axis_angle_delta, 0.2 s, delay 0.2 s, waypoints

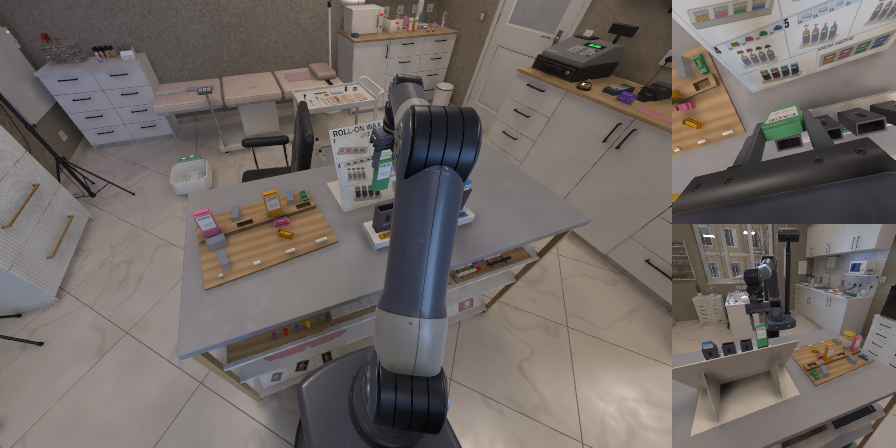R 606 -227 1122, 17 1 -98, 5 -100 0, 53. Base. Head -18 48. Camera 16 128 1575, 64 -21 -74, -32 -95 0

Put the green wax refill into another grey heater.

position: -2.7 -5.8 0.9; rotation: -0.14 0.10 0.99 3.2; gripper: 4.4
base: 0.0 0.0 0.0
head: 0.5 0.1
